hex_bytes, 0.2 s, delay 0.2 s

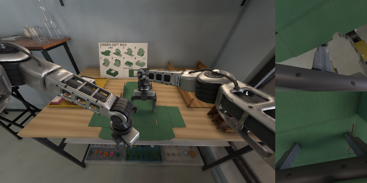R 34 432 346, 0 92 -38, 100 0 -1, 110. L -50 427 163, 0 100 -4, 75 -3 -66, 0. Base. Head 0 40. Camera 450, 0 64 77, 100 0 0

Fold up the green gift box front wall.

80080080080080080000087F7867648599BA7CCFFF800800800800800
